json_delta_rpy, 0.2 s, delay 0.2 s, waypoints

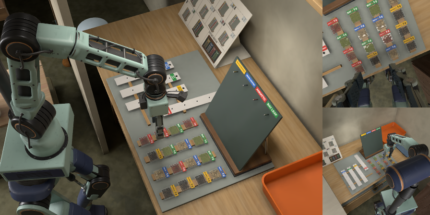R 422 -9 241, 0 0 -100, 14 -99 0, 57. Base. Camera 416 -723 1303, 2 60 -80, 100 -7 -3

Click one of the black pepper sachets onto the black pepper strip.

{"arm": {"position": {"x": 25.8, "y": -61.9, "z": -80.0}, "rotation": {"roll": -0.3, "pitch": -0.4, "yaw": 0.3}}, "base": {"forward": -0.2, "left": -0.1, "turn_left": 0.0}}
